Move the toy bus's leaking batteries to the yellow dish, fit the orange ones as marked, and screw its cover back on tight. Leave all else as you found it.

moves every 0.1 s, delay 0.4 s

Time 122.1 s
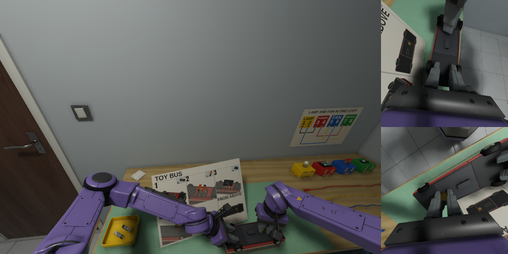C528 R577663324500600501402500519016e611575254 L546664319571570510513500401026e427602325

R500505501
R500505501
hold
hold
hold
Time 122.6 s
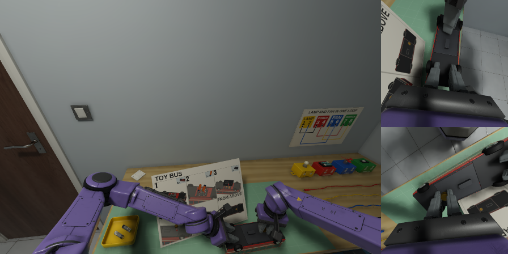C528 R577665324500600500402500519016e611576255 L546664319571570510513500401026e427602325

R501502501500523500500
R501502501500547500500
R501502501500565501500
R501502501500569501500
R501502501500570500500
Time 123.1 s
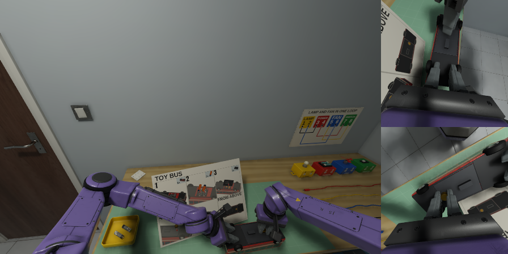C528 R577665324500600500406500533016e611576255 L546664319571570510513500401026e427602325

R501502501500570500500
R501502501500570500500
R501502501501570500500
R501502501501570500500
R501502500500571500500
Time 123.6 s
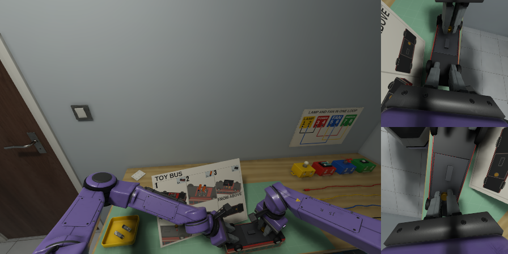C528 R577666324500600500471500596016e611578255 L546664319571570510513500401026e427602325

R501502500500571500500
R501502500500570500500
R501502500500570500500
R501502500500570500500
R501502500500570500500
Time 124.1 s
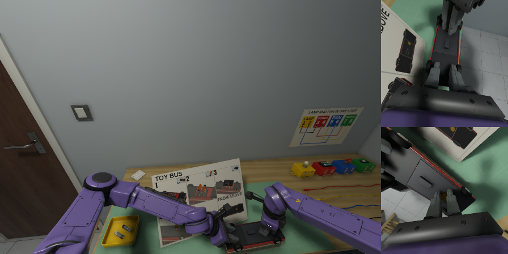C528 R577666324500600500571500570016e612580254 L546664319571570510513500401026e427602325

R501502500500570500500e503511498
R501502500500570500500
R501501500500570500500
R501501500500570500500
R500501500500571500500
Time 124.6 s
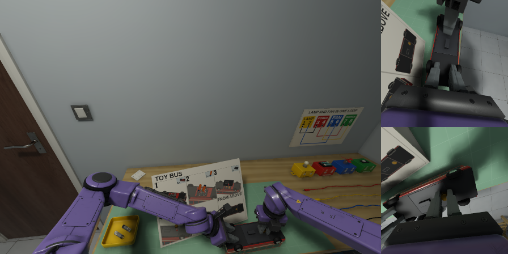C528 R577666324500600500596500472016e613582253 L546664319571570510513500401026e427602325

R500501500500570500500
R500501500500570500500
R500501501500569500500
R500501501500570500500
R500501501500570500500
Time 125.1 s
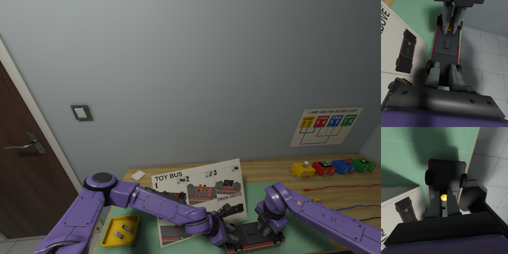C528 R577666324500600500520500402016e614586252 L546664319571570510513500401026e427602325

R500501501500566500500
R500501501500545500500
R500501501500522500500
hold
hold
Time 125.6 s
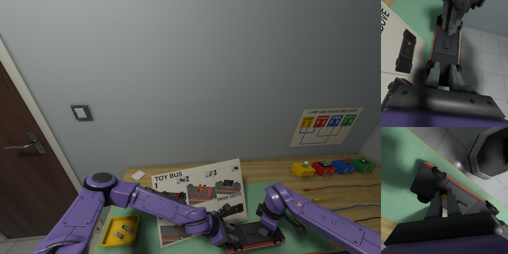C528 R577666324500600500418500442016e614590251 L546664319571570510513500401026e427602325

hold
R500501501500475500510
R500501501500450500509
R500501501500432500500
R501501501500428500500
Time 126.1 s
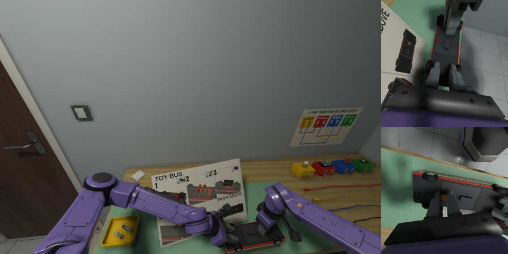C528 R577666324500600500413500451016e614591251 L546664319571570510513500401026e427602325

R501501500500428500500
R501500500500428500500
R501500500500427500500
R501500501500427500500
R500501501500427500500
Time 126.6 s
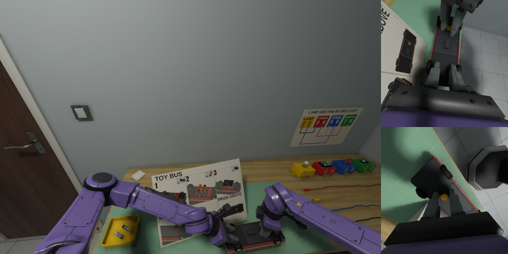C528 R577666324500600500486500401025e614587252 L546664319571570510513500401026e427602325

R500501501500428500500
R500500501500427500500
R501500501500427500500
R501500501500427500500
R500501501500428500500
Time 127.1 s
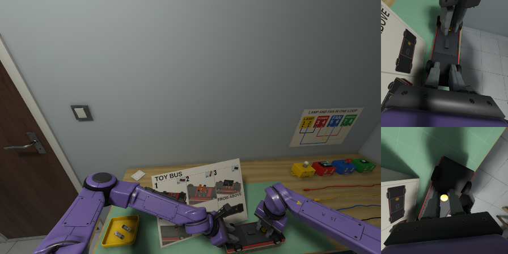C528 R577666324500600500583500444025e613583253 L546664319571570510513500401026e427602325

R500501501500428500500
R500501501500427500500
R500500501500427500500
R501500501500427500500
R501500500500428500500
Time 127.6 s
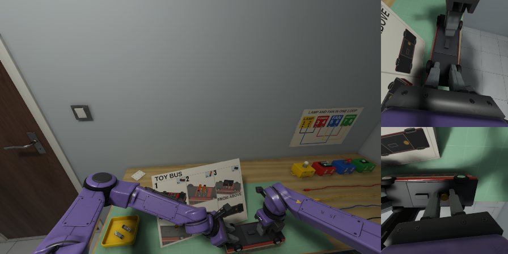C528 R577666324500600500586499550025e612580254 L546664319571570510513500401026e427602325

R500501500500427500500
R500501500500427500500
R500501501500431500500
R501500502500452500500
R501500501500476499475
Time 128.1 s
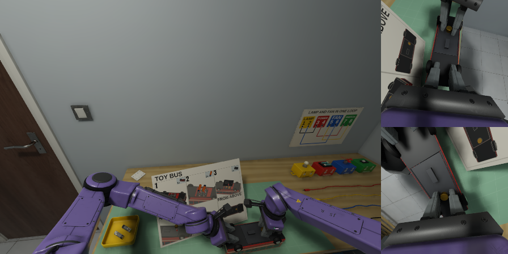C528 R577666324500600501492499600025e611578254 L546664319571570510513500401026e427602325

hold
R500501500
hold
R500501500499505500500
R500501500499525500500
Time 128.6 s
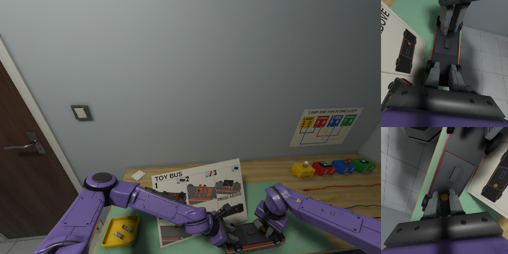C528 R577666324500600501433499574016e611576254 L546664319571570510513500401026e427602325

R500501500499549500500
R500501500500566500500e503507498
R500501500500572501500
R500501501500573501500
R500501501500572500500
R500501501500572500500
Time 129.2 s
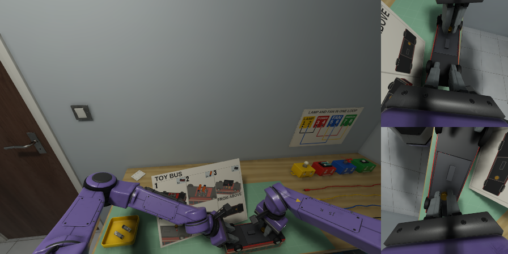C528 R577666324500600501464500593016e611577254 L546664319571570510513500401026e427602325

R500501501500573500500
R500501501500573500500
R500501501500573500500
R500501501500573500500
R500501501500573500500
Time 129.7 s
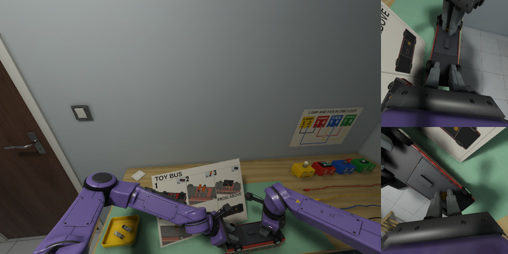C528 R577666324501600500568500573016e612580254 L546664319571570510513500401026e427603325

R501501501500573500500
R501501501500572500500
R501501501500572500500
R501501501500573500500
R501501501500573500500
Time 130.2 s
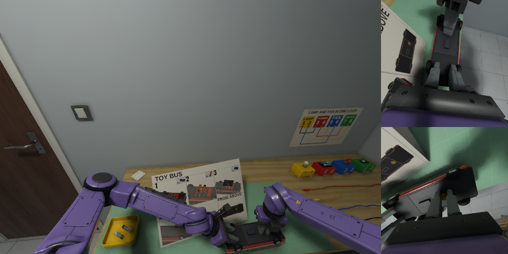C528 R577666323500600499591500459016e613583253 L546664319571570510513500401026e427603325

R501500501500573500500
R501500501500573500500
R501500501500573500500e503512496
R501500501500573500500
R501500501500568500500
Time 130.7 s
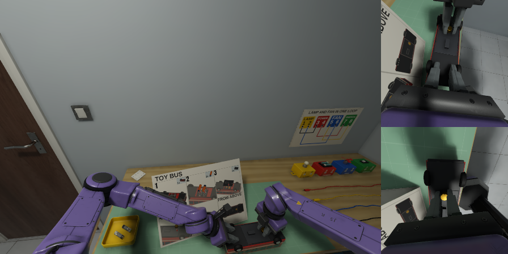C528 R577666323500600500515500401016e614586252 L546664319571570510513500401026e427603325

R501500501500547500500
R501500500500524500500
hold
hold
hold
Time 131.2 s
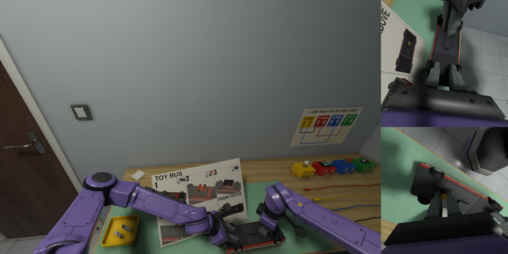C528 R577665324499600500416500446016e615590251 L546663319571570510513500401026e427602325

R501500500500474500510
R501500500500449500509
R501500500500431500500
R500501501499428500500
R500501501500427500500
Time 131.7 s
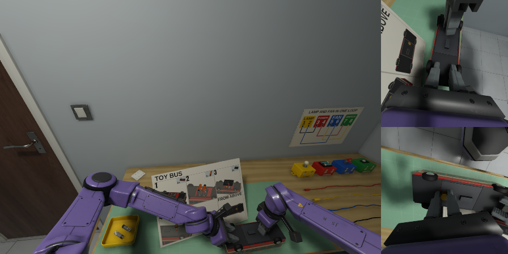C528 R577666324500600500415500447018e615591251 L546663319571570510513500401026e427602325

R499501501500427500500
R500501500500427500500
R500500501500427500500
R501500501500427500500
R501500501500428500500
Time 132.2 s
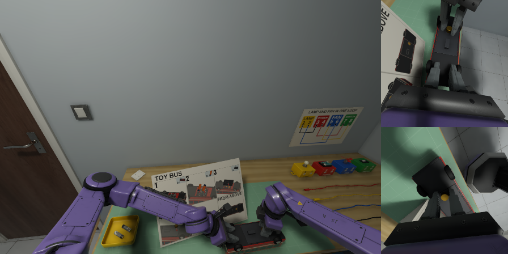C528 R578666323500600500497500400025e614586252 L546663319571570510513500401026e427602325

R500501501500428500500
R500501501500427500500
R500500501500427500500
R501500500500427500500
R501500501500428500500
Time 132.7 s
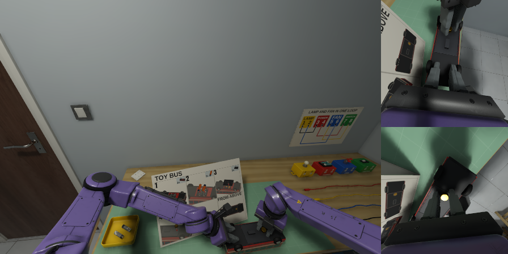C528 R577666324500600500593500464025e613582253 L546663319571570510513500401026e427602325

R501501500500428500500
R500501501500427500500
R500500501500427500500
R500500501500427500500
R500500501500427500500
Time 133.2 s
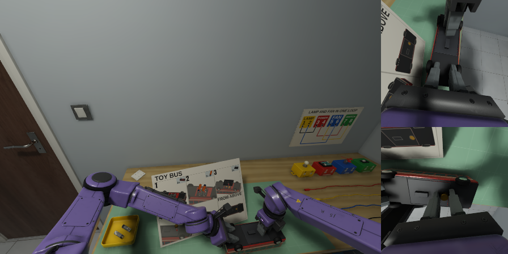C528 R577666324501600500573500568025e612579254 L546663319571570510513500401026e427602325

R500501501500427500500
R500501501499432500500
R501501501499453500500
R501501500500476500475
R500501500500493500500
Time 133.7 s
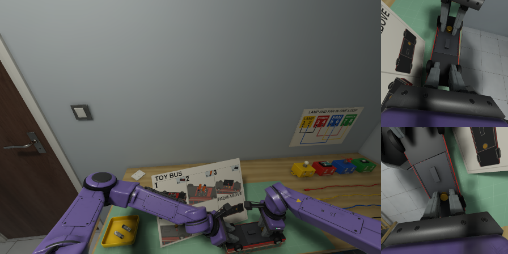C528 R577665324500600501469499595025e611577254 L546663319571570510513500401026e427602325

hold
hold
R500500500500505500500
R500500500500525500500
R500500500500549500500
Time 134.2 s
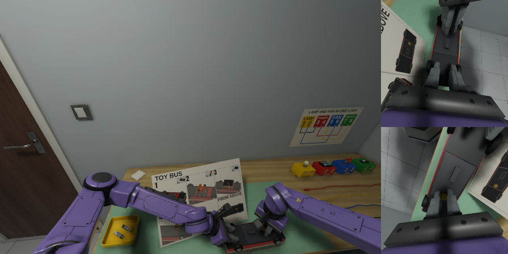C528 R577666324500600501433499574016e611576255 L546663319571570510513500401026e427602325

R500500500500566500500
R500500501500571500500
R500500501500572500500
R500500501500573500500
R500500501500573500500
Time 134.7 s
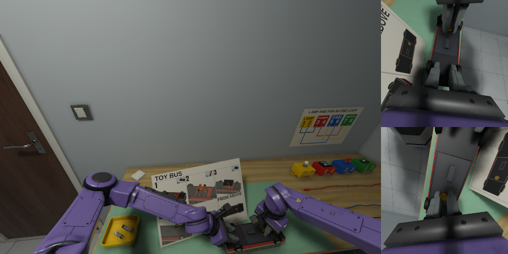C528 R577666324500600501464499593016e611577254 L546663319571570510513500401026e427602325

R500500501500573500500e503508498
R500500501500573500500
R500500501500573500500
R500500501500573500500
R501500501501572500500
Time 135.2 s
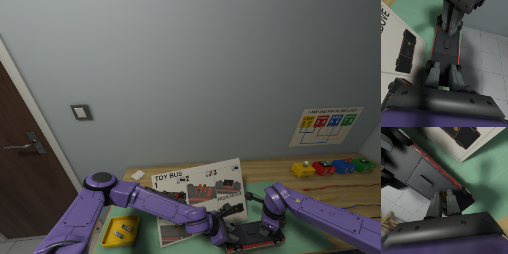C528 R577666324501600500576499565016e612579254 L546663319571570510514500401026e427602325

R501500501501572500500
R501500501500573500500
R501500501500573500500
R501500501500573500500
R501500501500573500500
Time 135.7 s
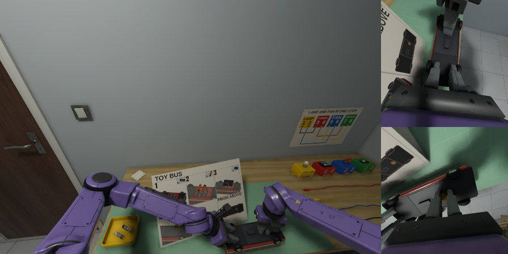C528 R577666323500600500592499460016e613583253 L546664319571570510513500401026e427602325

R501500500500573500500
R501500500500573500500
R501500500500572500500
R501500501500572500500
R501500501500568500500e502512497
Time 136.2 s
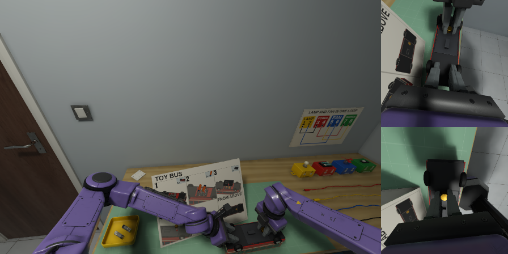C528 R577666324500600500503500400016e614586252 L546664319571570510513500401026e427602325

R500500501500548500500
R500500501500524500500
R500500500500507500500
hold
hold
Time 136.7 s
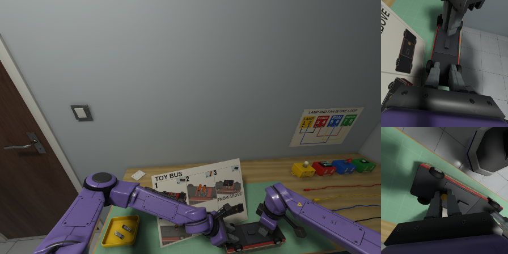C528 R577666324500600500419500441016e615591251 L546664319571570510513500401026e427602325

R500500500500475500510
R500500500500450500509
R500500501500431500500
R500500501500428500500
R501501501500427500500
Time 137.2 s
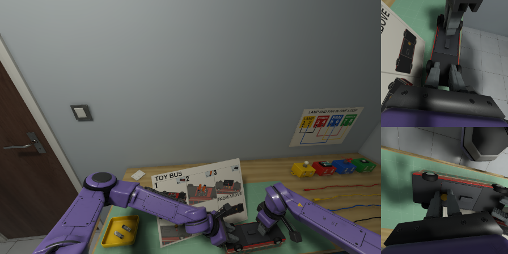C528 R577666323499600500416499446027e615590251 L546664319571570510513500401026e427602325

R501500501500428500500
R501501500500427500500
R501500501500427500500
R500501501500427500500
R500500501500428500500
